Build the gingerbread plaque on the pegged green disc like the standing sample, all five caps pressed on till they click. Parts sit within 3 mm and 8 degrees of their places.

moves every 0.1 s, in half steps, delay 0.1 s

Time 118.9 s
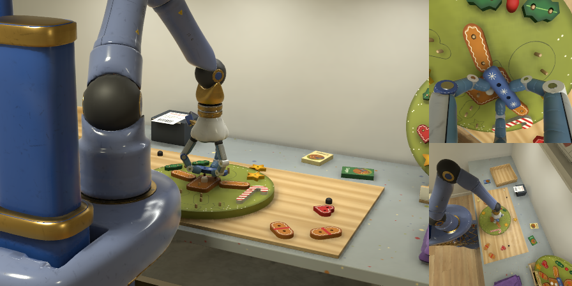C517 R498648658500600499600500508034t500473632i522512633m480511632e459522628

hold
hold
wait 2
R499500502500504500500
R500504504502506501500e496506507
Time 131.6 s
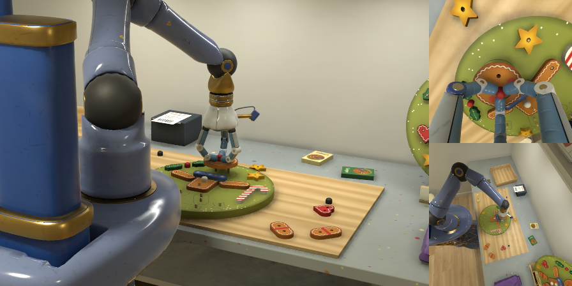C517 R505645672499600500476500403011t500486632i512507632m488506632e445538641

hold
R500500500
R497504501
R497508501
R498508499
R500508500
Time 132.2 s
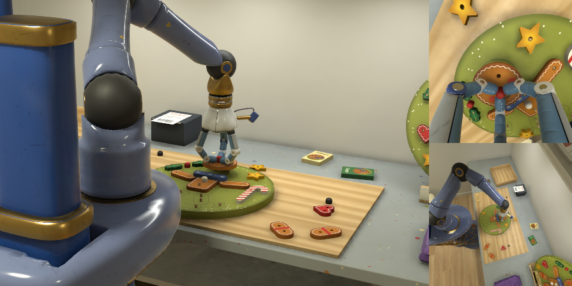C517 R505646673499600500476500403011t500486632i512507632m488506632e445539641

R500508500
R500510500
R500510500
R500508500
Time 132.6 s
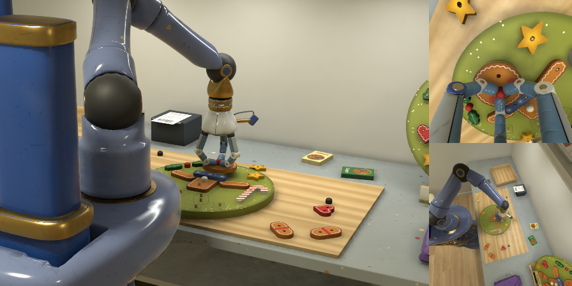C517 R505648673499600500475499403011t500486632i512507632m488506632e446540641

R500508500
R500510500
R500510500
R500508500
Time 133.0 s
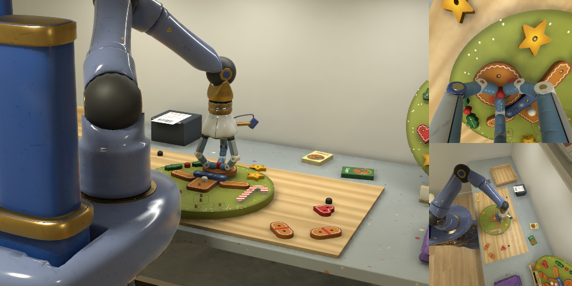C517 R505651673499600500475499403011t500486632i512507632m488506632e446541642

R500508500
R500506500
hold
hold
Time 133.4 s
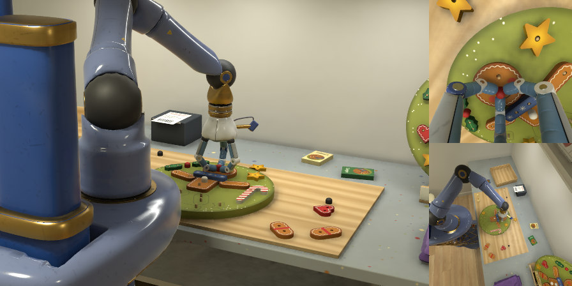C517 R505652673499600500475500403011t500486632i512507632m488506632e447542643

R500500500i498499499m502499499
Rt500501500i499500500m501500500
Rt500499500i501500500m499500500
Rt500498500i501501500m499500500
Rt500498500i502501500m498501500
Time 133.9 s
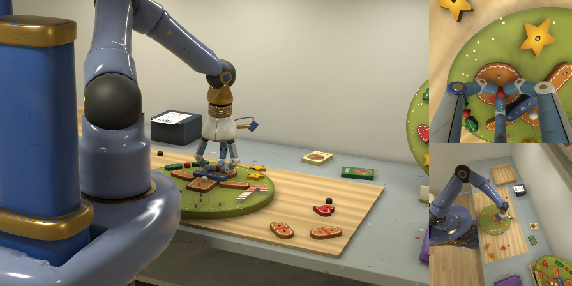C517 R505652673499600500475500403013t500486633i513507633m487507632e447542643

Rt500498500i502501500
Rt500498500
hold
Rt500499500m499501500
R501492498
R500482500
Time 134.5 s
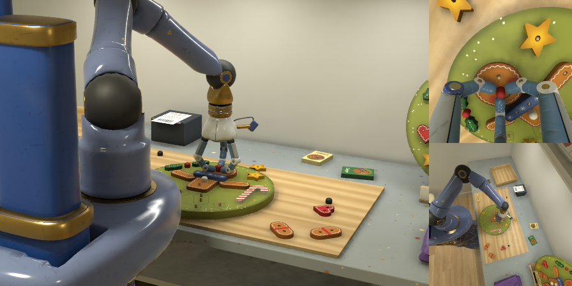C517 R505652673499600500475500403018t500483633i515509633m485508633e447542643

R498470504
R496464505500498500500
R496474503
hold
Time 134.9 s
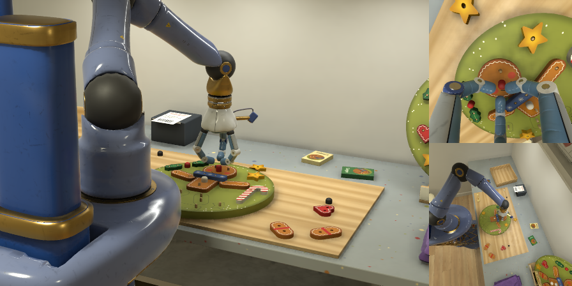C517 R504646673499600500476500403019t500483633i515509633m484509633e445539641

hold
hold
R484496519500494500500t500498500i502501500m499501500
R466494541500488500500
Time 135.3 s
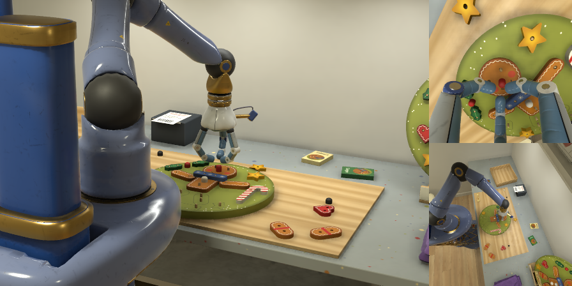C517 R503645675499600500478500403020t500482633i515509633m484509633e445538640

R450494562500484500500
R441498576500480500500e467526508
R433500583500476500500
R429500586502476501500
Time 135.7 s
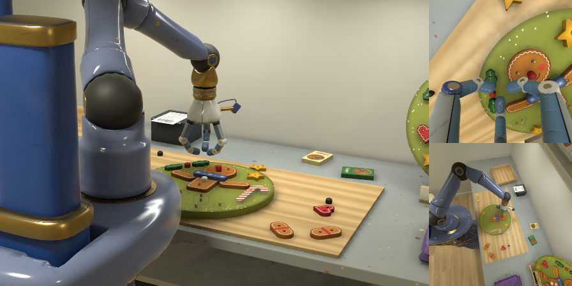C517 R491645690499600499492499400022t500481633i517510633m484509633e439543642

R431500587502476501500
R431500587502476501500
R430500588502476501500
R431500587502476501500
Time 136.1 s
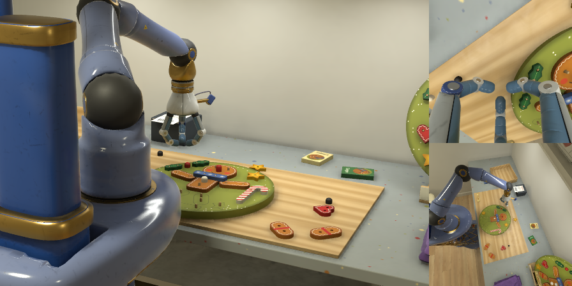C517 R478645706499600499507499400022t500481633i517510633m484509633e437549644

R437500578502478501500
R447504568502482501500
R463516549504488502500
R476528531504492502500
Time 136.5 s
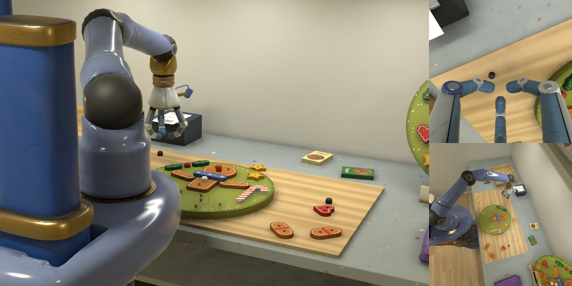C517 R466645721500600499522499402022t500481633i517510633m484509633e438559648

R488528516
R496522507502498501500
R502512501
hold
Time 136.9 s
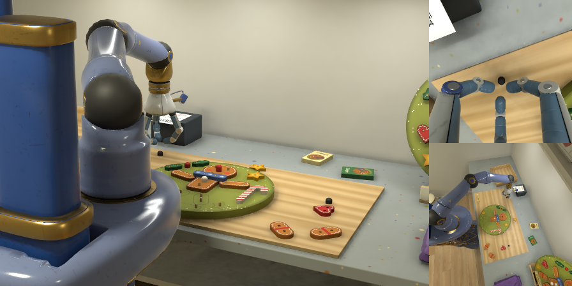C517 R464651724499600500525500403022t500481633i517510633m484509633e440565650

hold
hold
hold
R501510498
R499522497498500499500
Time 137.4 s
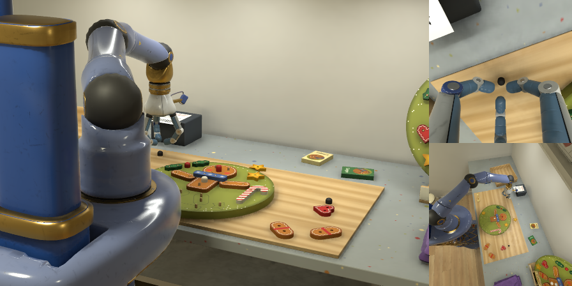C517 R464651724499600500525500403022t500481633i517510633m484509633e440565650

R499530497
R499532497
R501528498
R500520500
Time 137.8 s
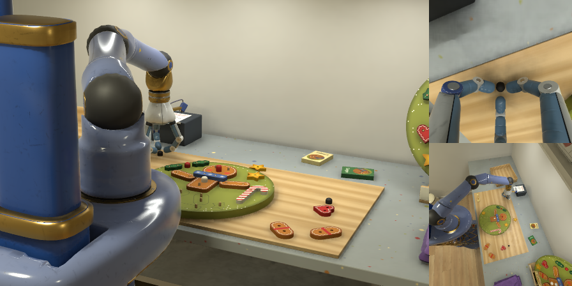C517 R464657724499600499525499403022t500481633i517510633m484509633e440569651

R500510500
hold
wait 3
Rt500506500i496498500m504498500
hold
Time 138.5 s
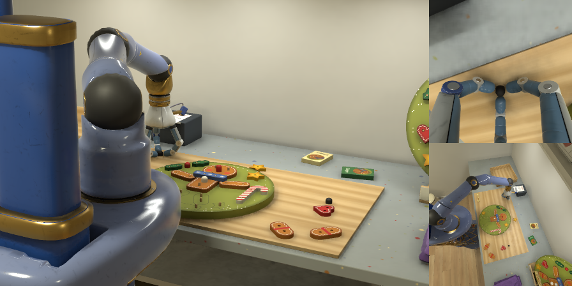C517 R464659724499600499525499403022t500481633i517510633m484509633e441570651

Rt500505500i496497500m504497500
Rt500504500i496497500m504497500
Rt500500499i499499499m501499499
Rt500501498i497498497m503498497
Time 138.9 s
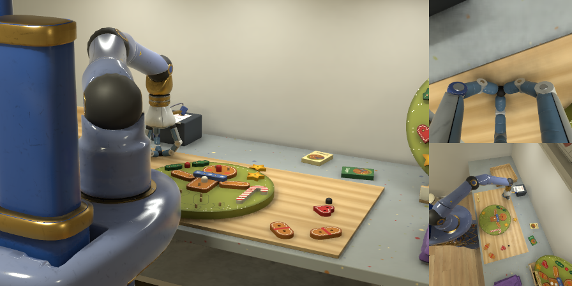C517 R464659724499600499525499403013t500487633i513507633m487507633e441570651

hold
Ri497499498m503499498
hold
hold
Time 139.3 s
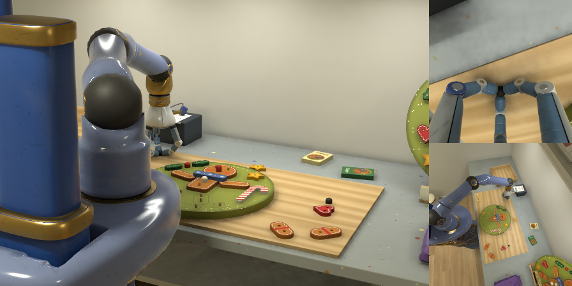C517 R464659724499600499525499403012t500486632i513507632m488507632e441570651

R500496500
R500488500
R500474500e495488497
R501456498e491478496
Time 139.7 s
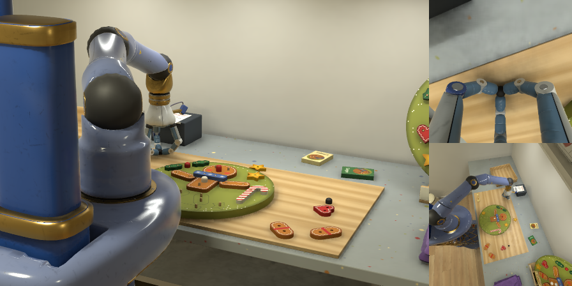C517 R464658724499600499525499403012t500486632i513507632m488507632e441569651

R506448492
R519450480500498500500
R533462465500496500500
R546476447500494500500
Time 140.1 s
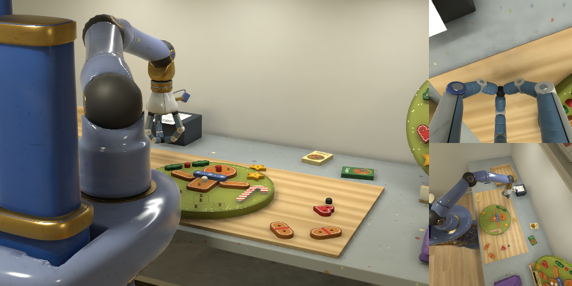C517 R466648721499600500526500403012t500486632i512507632m488507632e438562649

R560490431498492499500
R569496422498492499500
R573498418498492499500e510456485
R573500415498490499500e516460486
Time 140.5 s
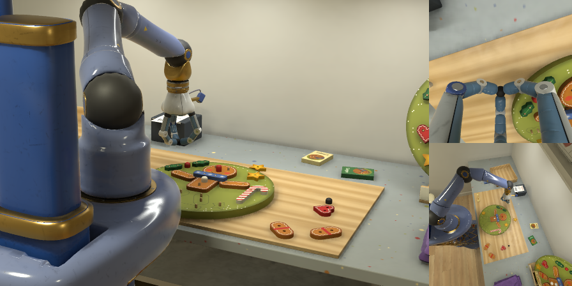C517 R479646706499600500531500405012t500486632i512507632m488507632e438550645

R573500415498490499500e522462486
R574500416498492499500e530464488
R569500422498492499500e532470489
R561504430498492499500e533478492
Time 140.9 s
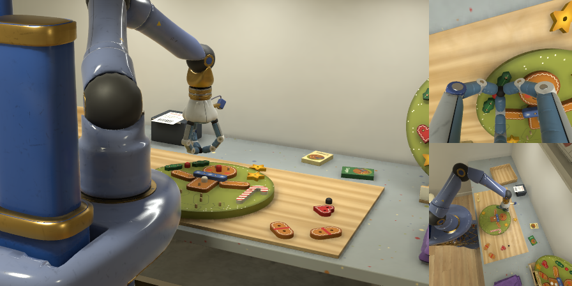C517 R494646689499600500537501407012t500486632i512507632m488507632e442542642

R546506447498494499500
R530510466498496499500
R516510481
R506506492
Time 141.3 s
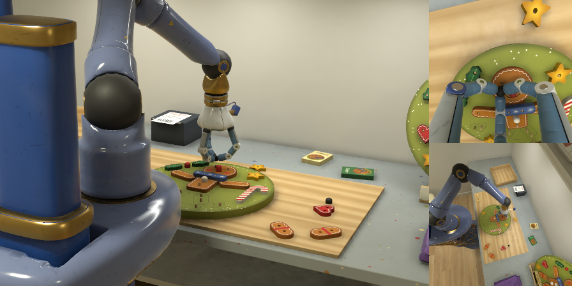C517 R502647679499600500541500409012t500486632i512507632m488507632e448538641

hold
hold
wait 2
R499500502
R499504502
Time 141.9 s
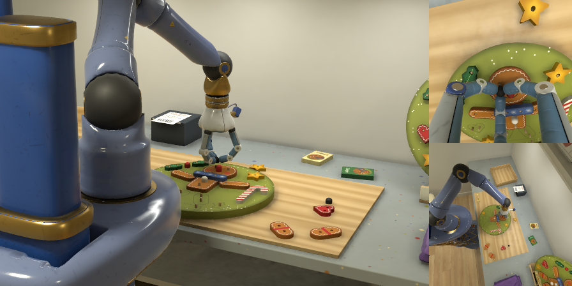C517 R503648678499600499541500409012t500486632i512507632m488507632e449538641

R499506502
R501504503
R501504503
R500506500
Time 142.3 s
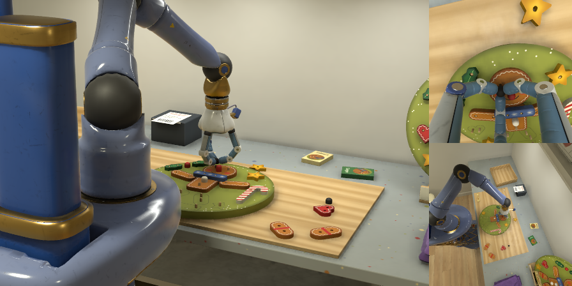C517 R503649679499600499541500409012t500486632i512507632m488507632e449539641

R501508498
R501508498
R500508500
R498508499
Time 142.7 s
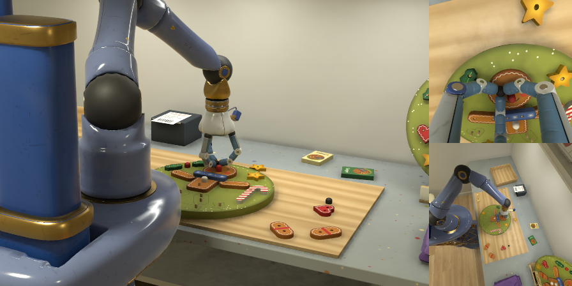C517 R503651679499600499541500409012t500486632i512507632m488507632e449540642

R498506499
hold
hold
hold
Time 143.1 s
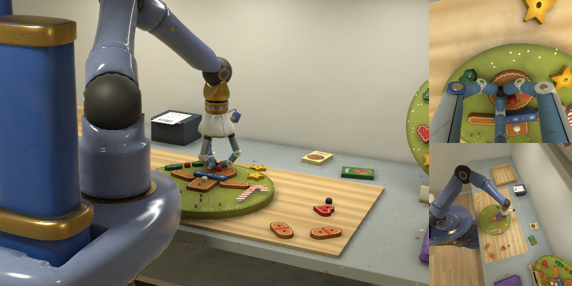C517 R503652679499600499541500409012t500486632i512507632m488507632e449540642

Rt500505498i494496496m506496496
R500500500t500509494i489493491m512492491
R500502500t500512492i485490487m516490487
R500506500
R500510500
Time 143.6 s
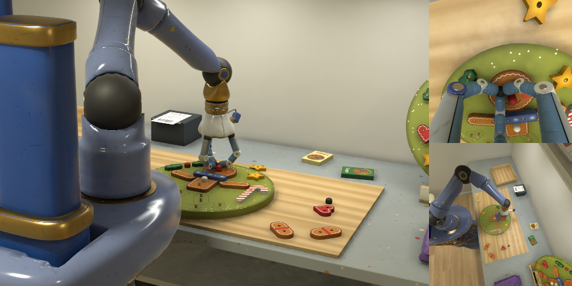C517 R503652679499600499541500409010t500487632i512506631m488506631e449540642

R500514500i485491488
Rm515491488
R500510500
R500504500
R500498500
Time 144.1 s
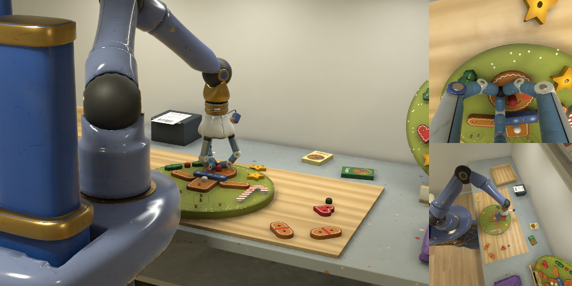C517 R503652679500600500541500409010t500487631i512506631m488506631e450541642

R500496500
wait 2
Rt500506496i492495494m508495494
Rt500500499i499500500m501500500
Rt500499500i501500500m499500500
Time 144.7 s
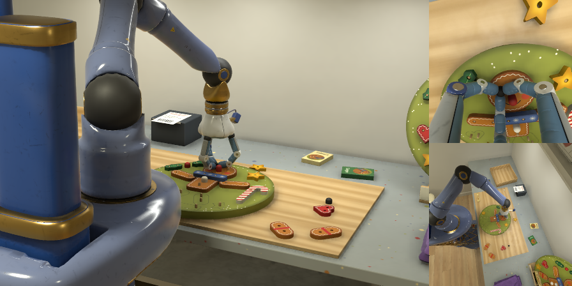C517 R503652679499600499541500409010t500487632i512506632m488506632e450540642

Rt500498500i502501500m499501500
Rt500498500i502501499m498501499
Rt500497500i502501500
Ri501501500m498501500
Ri501501500
R500496500m499501501
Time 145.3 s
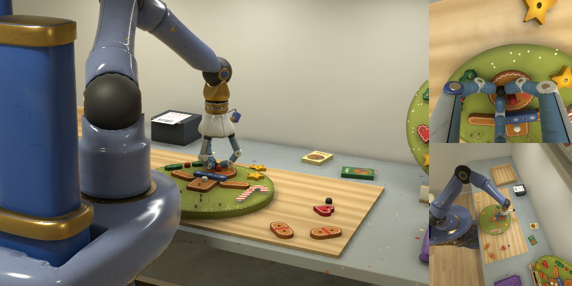C517 R503652679499600499541500409018t500483632i515508632m485508632e450540642

R501488498t500499501i501501501
R500478500
R496466503
R497468505
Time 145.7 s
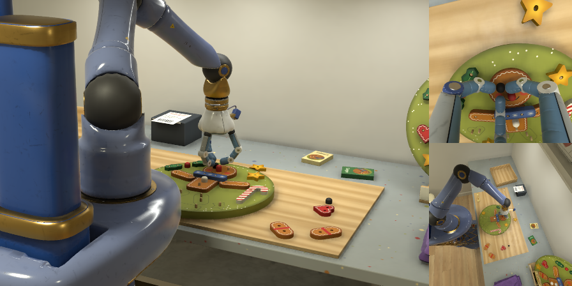C517 R503649679499600500541500409020t500482633i516509633m485508632e449539641

R499482502
hold
hold
R486496520t500498500i501501500m498501500
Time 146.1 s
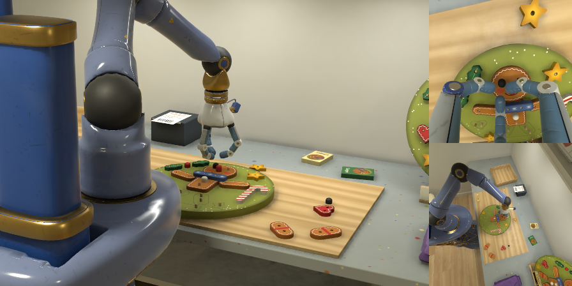C517 R502645679500600500541500409020t500482633i516509633m485508632e448537640

R470494539
R453496559t500499500m499501500
R444498573
R437498583502500501500e472538517
